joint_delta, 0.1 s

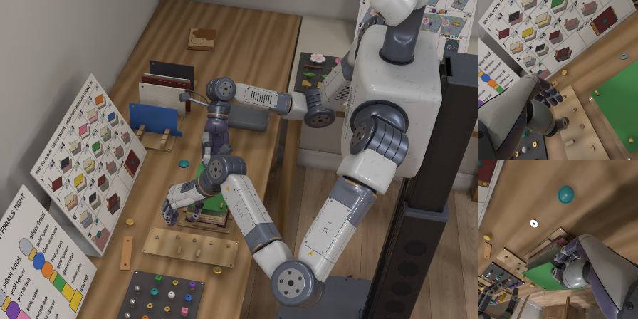R joints 20 14 -21 98 60 -93 115, 485 -10 87, -10 98 -18, 6 -17 -98, 0, tips 16 42 123, 21 55 125, 4 55 124, -12 54 121, -27 54 109. L joints 26 45 -41 122 24 -82 51, 498 201 96, 0 0 -100, -100 0 0, 31, tips 15 -24 125, 21 -70 126, 4 -70 126, -12 -70 122, -28 -72 110. Torso joints 734. Base. Camera 230 1342 1325, 9 -75 -66, -98 -17 6

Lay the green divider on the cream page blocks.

R503500489485489500495501t500499500i500501500m500501500r500501500l500501500 L500500500500500500500499t500500500i500501500m500500500r500500500l500500500 B500500500
